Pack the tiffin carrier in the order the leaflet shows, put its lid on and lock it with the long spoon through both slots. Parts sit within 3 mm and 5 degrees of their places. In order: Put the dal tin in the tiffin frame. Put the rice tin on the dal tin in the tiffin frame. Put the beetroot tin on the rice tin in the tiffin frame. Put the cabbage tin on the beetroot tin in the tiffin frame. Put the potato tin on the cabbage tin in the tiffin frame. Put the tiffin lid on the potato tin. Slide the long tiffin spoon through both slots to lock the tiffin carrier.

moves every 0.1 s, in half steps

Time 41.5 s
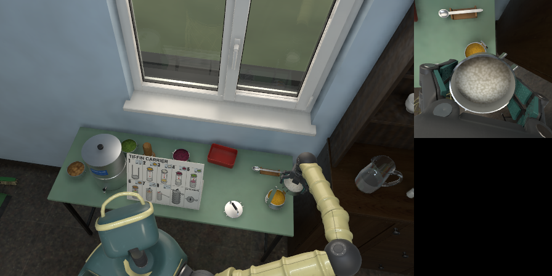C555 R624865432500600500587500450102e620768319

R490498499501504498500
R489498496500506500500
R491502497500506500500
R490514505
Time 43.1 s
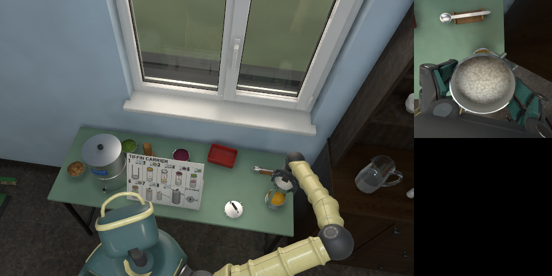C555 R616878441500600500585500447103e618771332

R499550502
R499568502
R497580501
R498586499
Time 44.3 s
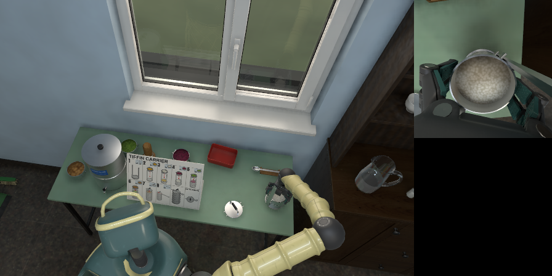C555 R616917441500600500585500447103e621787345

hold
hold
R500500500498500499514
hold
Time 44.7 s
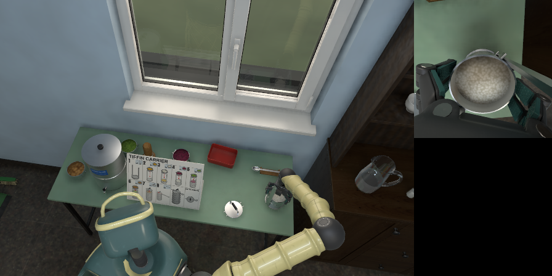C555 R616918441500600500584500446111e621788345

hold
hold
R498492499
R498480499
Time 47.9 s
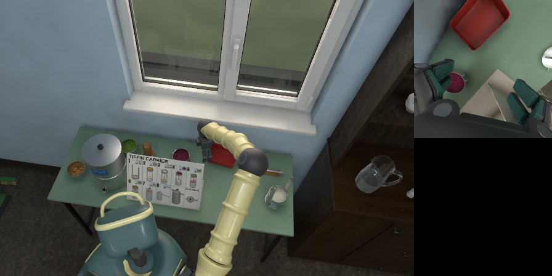C555 R509887495500600499519499402112e553762403

R404550549502532501500
R405556547503530499500
R408558544503528499500e429556551
R416562540502526501500e452572546
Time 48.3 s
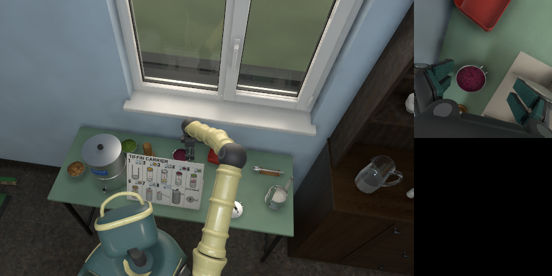C555 R489900504501600499497499400112e536772416

R432560535502522501500e475580540
R450554527502518501500e480568531
R466542518502514501500
R480528510502508501500
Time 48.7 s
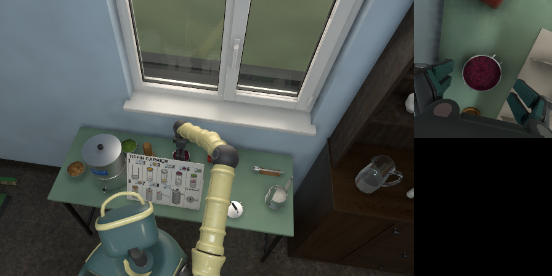C555 R479910510500600499485499401112e529786423

R490516503
R499506502
R502500501502500501500
hold
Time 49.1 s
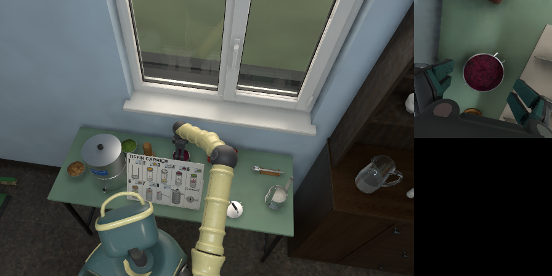C555 R479912510500600500484500401112e528788423

hold
R503500499
R503502499
R498510499
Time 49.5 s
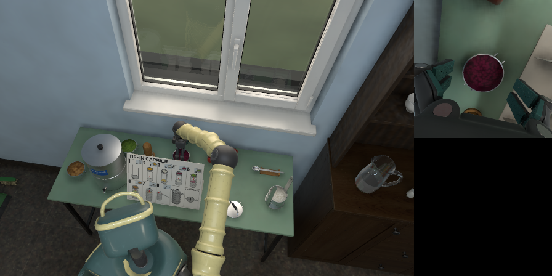C555 R479912510500600500484500401112e529788423

R494522498
R492542497500502500500
R494556498
R496558499
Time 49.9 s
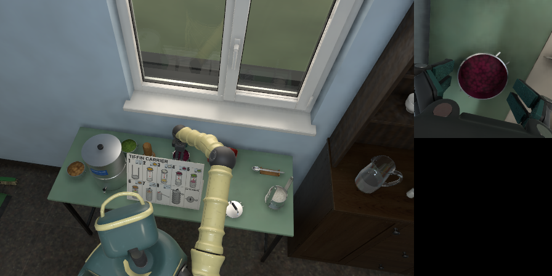C555 R478922510500600500483500401112e527793425

R500550500
R500536500
R498524499
R498512499
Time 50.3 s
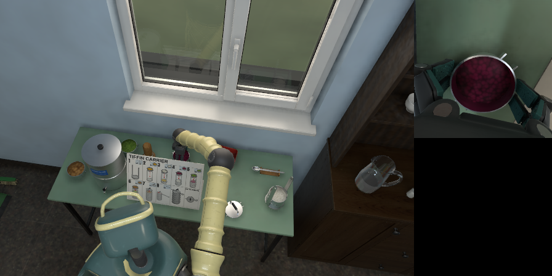C555 R477929510500600500483500401112e526799427

hold
hold
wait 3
R503500499
hold
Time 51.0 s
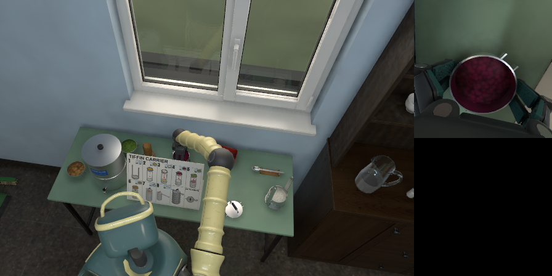C555 R478929510500600500483500401112e526799427

R503500499
hold
R503500499
hold
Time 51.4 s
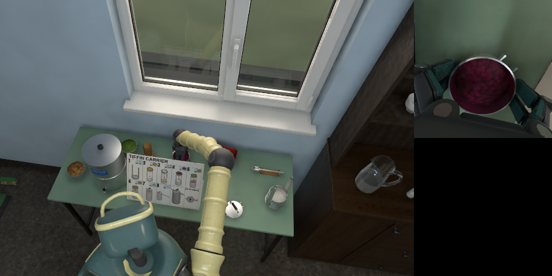C555 R478929509500600500483500401112e527799427

R500500500500500500460
R498500499500500500460
R498500499500500500460
R500500500500500500460
R500498500500500500490
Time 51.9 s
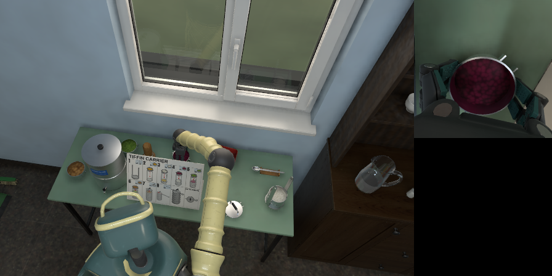C555 R478929509500600500483500401102e527799427

R498498499500500500490
R498492499500500500490
R500480500
R502454501503500499500
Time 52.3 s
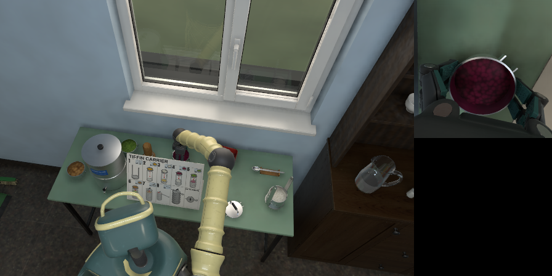C555 R478927509500600500483500401102e527798427

R501428498
R511402493500498500500
R532390482499496502500e537418467
R557390471499494502500
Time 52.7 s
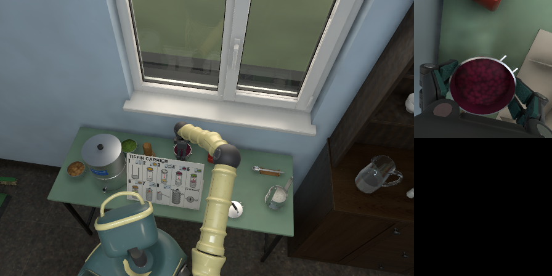C555 R482906507500600501485502401102e531784421

R574398460498492499500
R586408456498488499500
R592418452498486499500
R597426450498484499500
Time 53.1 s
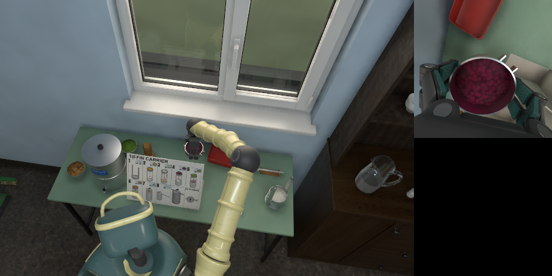C555 R500887497500600502494502400102e547767409

R602432447498480499500
R604440446497478501500
R605446444498478499500
R605450444498476499500
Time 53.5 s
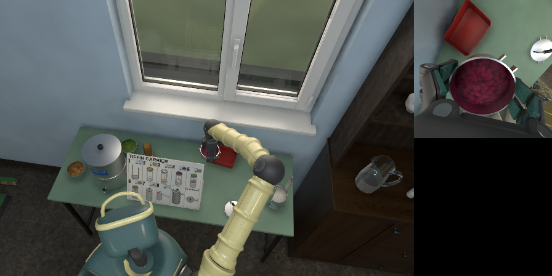C555 R522875485500600501510501401102e566758393

R604454446498474499500
R604458446498474499500
R607464445498472499500
R608468443498472499500
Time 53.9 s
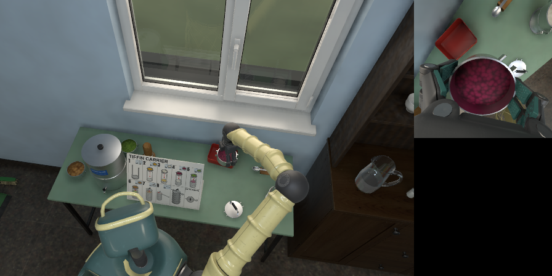C555 R545866473500600501530501405102e584755376

R608472443498472499500
R608476443498470499500
R607478445498470499500
R608484443498470499500
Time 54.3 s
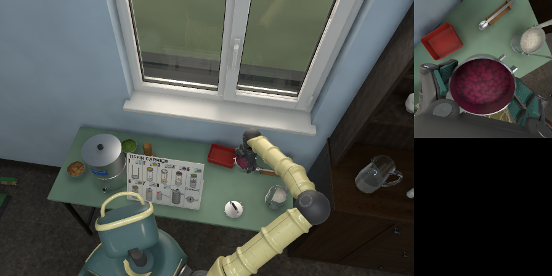C555 R567861461499600501550501413102e599757357

R608488443498470499500
R609492444501470498500
R609496444501472498500
R608502441498472499500
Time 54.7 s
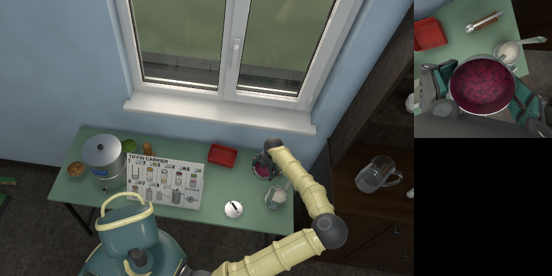C555 R590860449499600501568501426102e612763339

R608506443498472499500
R607508445498474499500
R602512447498476499500
R587514453501480498500
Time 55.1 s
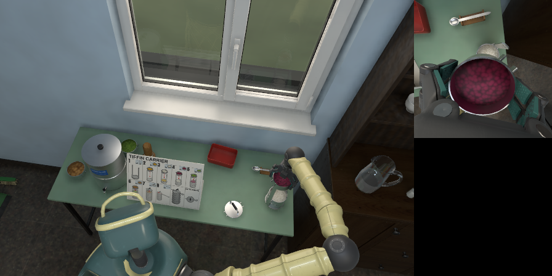C555 R612863437499600501581501441102e620771323

R569512461501484498500
R550508473499488497500
R531506484498492499500
R515502493
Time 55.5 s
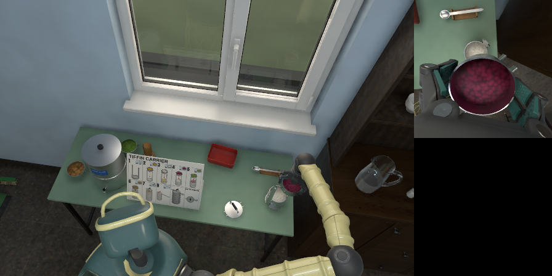C555 R622865432499600501585501447102e623775316

R506500496
hold
hold
R497496501
R497496503
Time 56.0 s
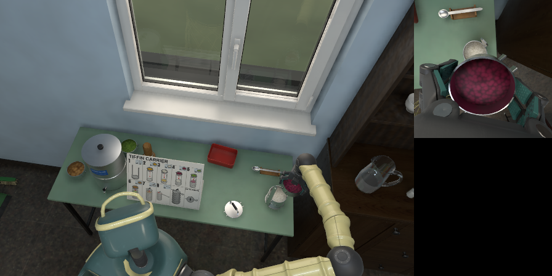C555 R623865431499600500585501447102e624775315

R497498503
R494500504501502498500
R493504508499506497500
R489514513
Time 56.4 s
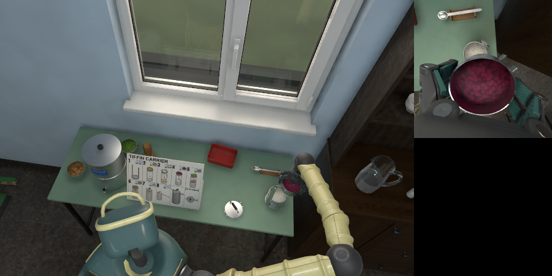C555 R622866432500600500584500445102e623775317

R487524519
R486526522
R484522526
R484512526
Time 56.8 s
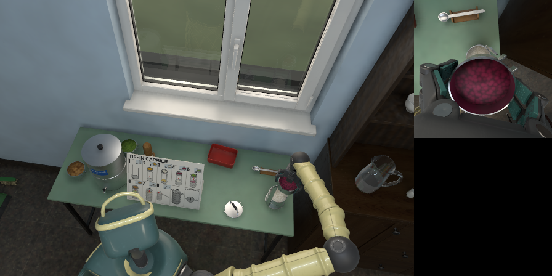C555 R619872438500600500584500445102e622775323

R482502526
R484500522
R487502519
R492510510
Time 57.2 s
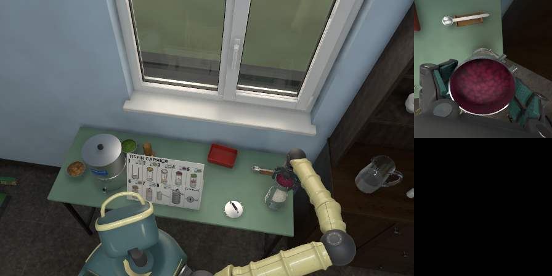C555 R616873442500600500584499445102e621775329

R497520503
R498526499
R498530499
R498538499
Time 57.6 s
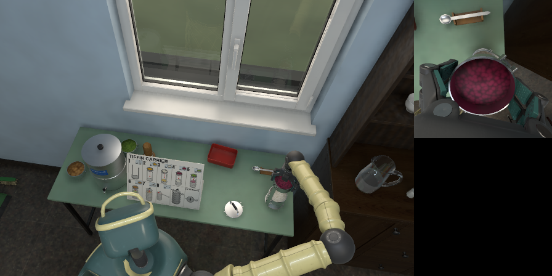C555 R616879442500600500584500445102e621777331

R499550502
R499568502
R499578502
R498578499
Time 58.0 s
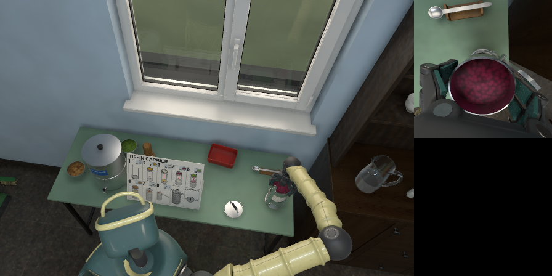C555 R616892442500600499584500445102e623782335

R497570501
R497554501
R497540501
R498526499
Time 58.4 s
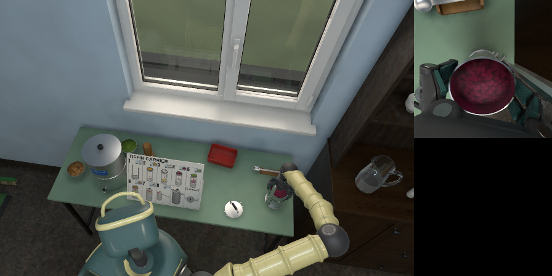C555 R616905442500600500584500445102e623788339

R498516499
R498506499
hold
R499498497
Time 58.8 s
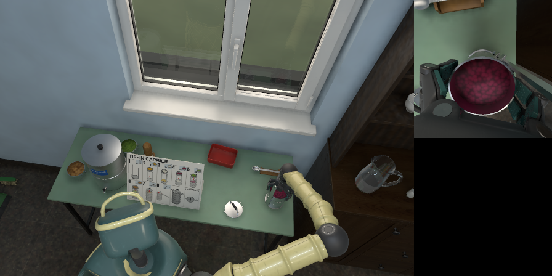C555 R616908442500600500584500445102e623789339

hold
R500498500500502500514
R500498500
hold
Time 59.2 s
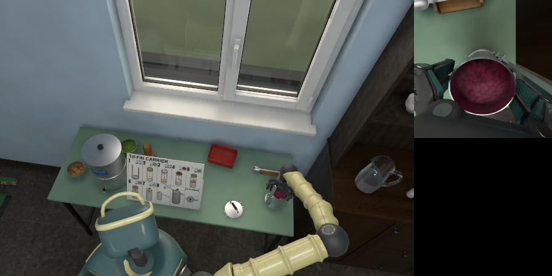C555 R616908442500600500583500444111e623789339

hold
R498498499
R498486499
R500470500
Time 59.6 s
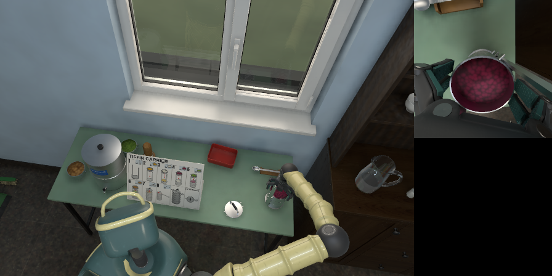C555 R616907442500600500583500444112e623788339

R500442500
R497418501
R497394503
R496384501
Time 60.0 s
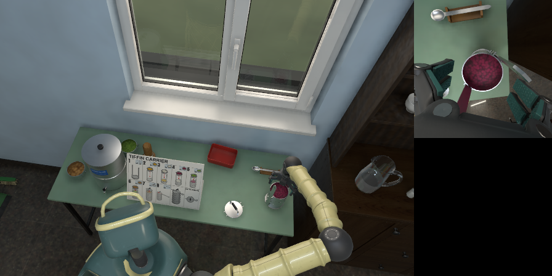C555 R616887442500600500583500444112e622781334

R498390499
R493406502
R476424508
R452436517498502499500
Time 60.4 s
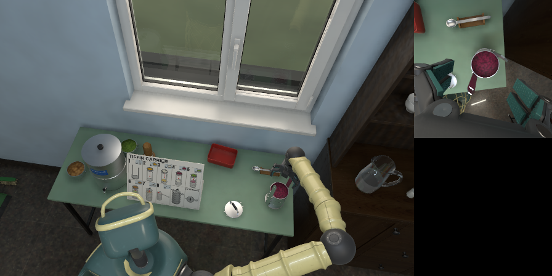C555 R613868443500600500583500444112e620773329

R422444529500508500500
R397448538500512500500
R387456542498516499500
R385464544498518499500
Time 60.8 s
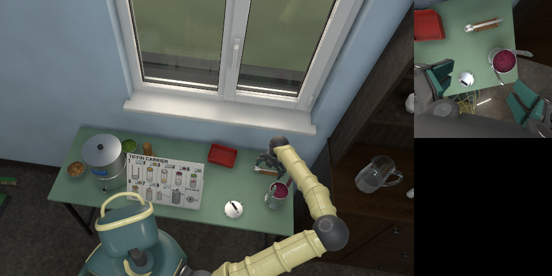C555 R591858452501600500577499436112e613764338

R385472544500520500500
R385476542501524503500
R383480543501524503500
R383484543500524500500
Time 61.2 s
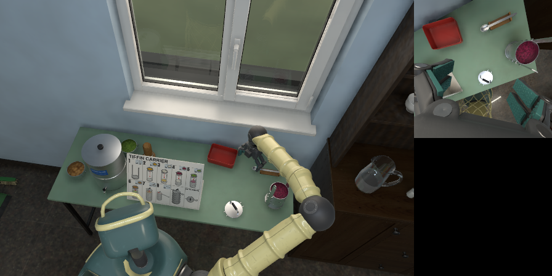C555 R570853460501600500566500425112e601755352

R390490541500522500500
R400494536502520501500
R417500530501516503500
R436504524501512503500
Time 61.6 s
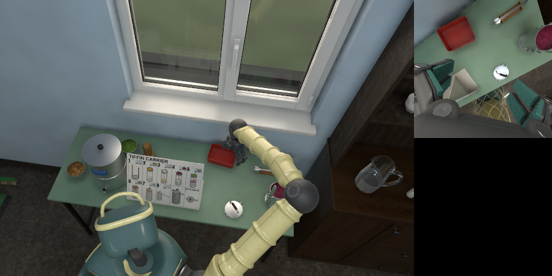C555 R547852469501600500553499415112e589750364

R458504517499508502500
R473504510500504500500
hold
R496500501
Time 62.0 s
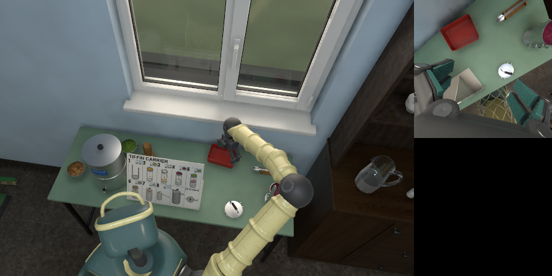C555 R542853471501600500551499414112e585749369

hold
hold
hold
B500500508
B500500523
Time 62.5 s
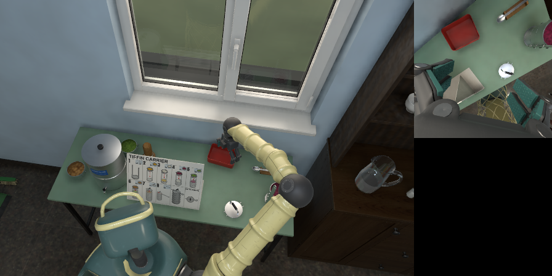C555 R541853471500600500552500414112e585749370

B500500539
R494502504 B500500553
B500500563
R496500500 B500500569
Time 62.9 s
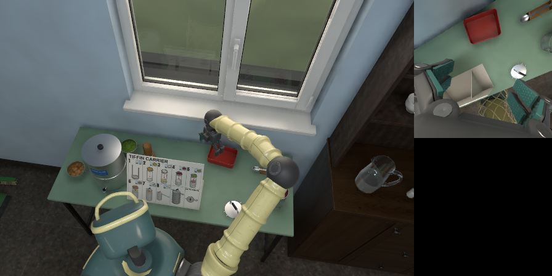C555 R520853482500600500562500421112e574749390

B500500570
B500500567
B500500559
B500500547
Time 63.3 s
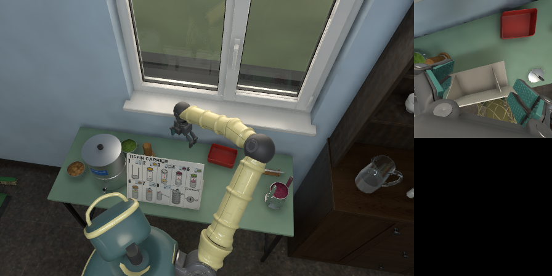C555 R480853493501600500578499437112e556749413

B500500532
R504498498 B500500516
R507498498
hold
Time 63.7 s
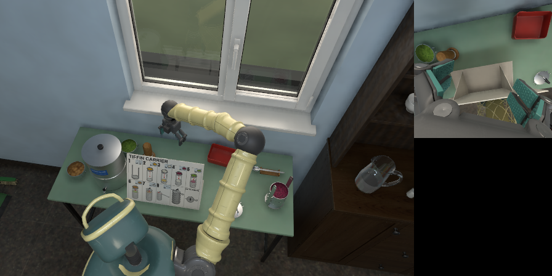C555 R469853495501600500581499442112e550749419

hold
R497500500
hold
hold
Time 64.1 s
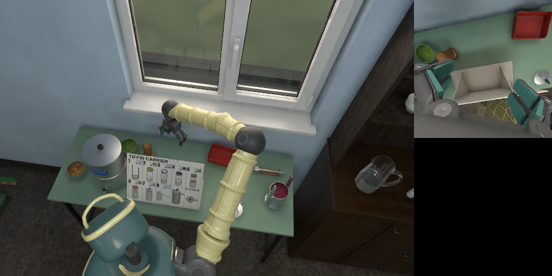C555 R470853495501600500581500442112e550749419

R490500496
R474500492499504501500
R447500486499506501500
R425502484500508500500
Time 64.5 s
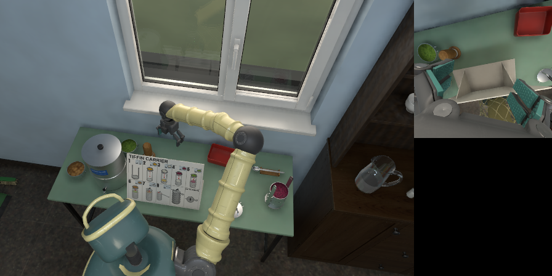C555 R464853493500600499580500440112e547749420

R403510486501512499500
R388520493500516500500
R383532508500516500500
R387542520501518501500
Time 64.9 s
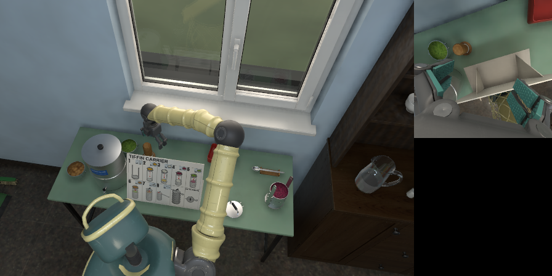C555 R442857493501600500573499432112e527749427

R396552531501518501500
R404560538501518501500
R409570547501518501500
R417576551501518501500
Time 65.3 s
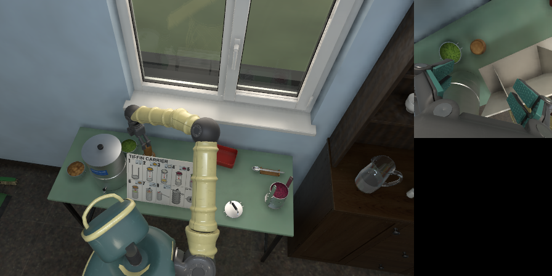C555 R421870501501600499563499422112e506758436

R425582553501518501500
R431584556501518501500
R438590557501518501500
R444594557504516501500
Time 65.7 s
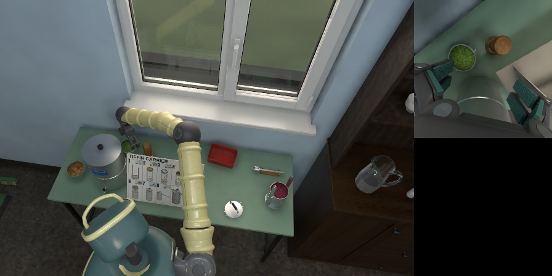C555 R405888512501600498552498414112e487777444

R453592552504512501500
R463584548
R473570540
R480556533e479574513
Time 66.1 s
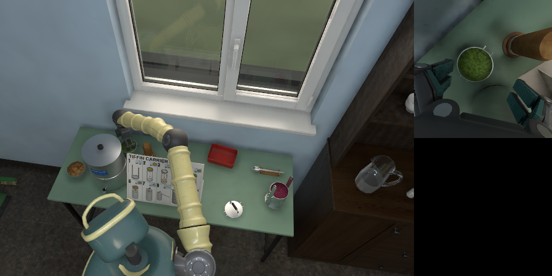C555 R396906522500600499547499412112e475797449

R489538523e495556511
R496524513
R499510507
hold
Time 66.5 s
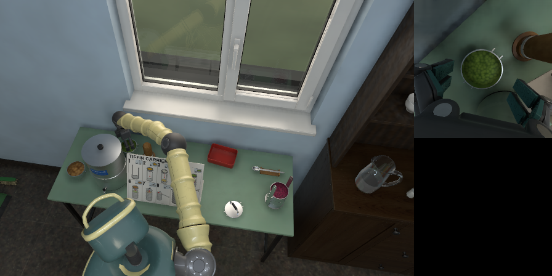C555 R395912525500600500547500412112e474805450

hold
hold
R503508503500496500500
R503520506500492500500
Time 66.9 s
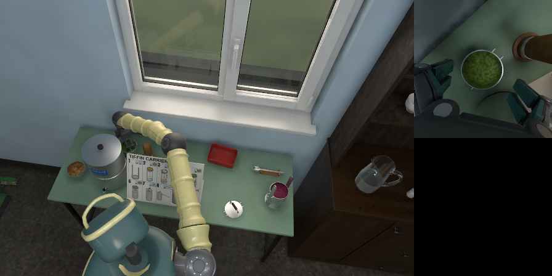C555 R395912526500600500548500412112e474805450

R500540506500492500500
R500554506500494500500
R501558501
R501550501
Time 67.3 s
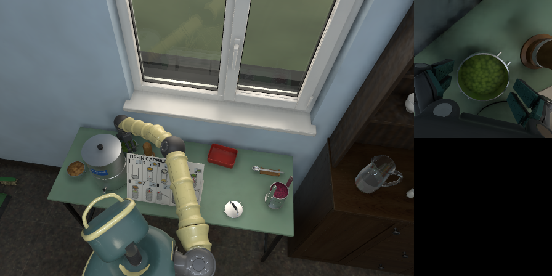C555 R395923527500600500552500415112e473814451

R501538499
R500524500
R500512500
hold
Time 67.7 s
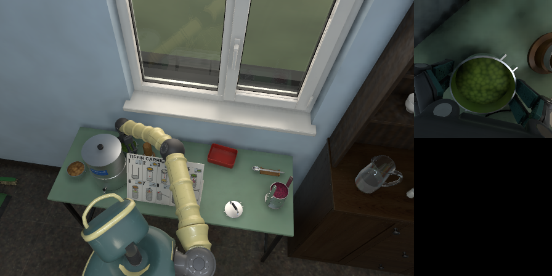C555 R395929527500600500552500415112e472818451

hold
hold
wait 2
R497500500
R496500499
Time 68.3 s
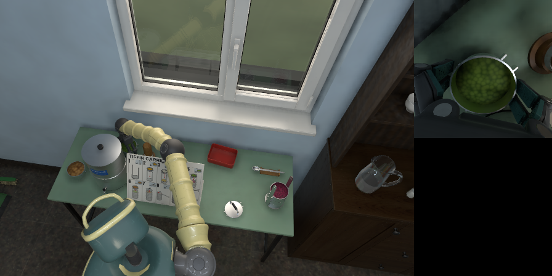C555 R395929527500600500552500415112e472818451

hold
hold
R500498500
R500498500500500500460
R500498500500500500460
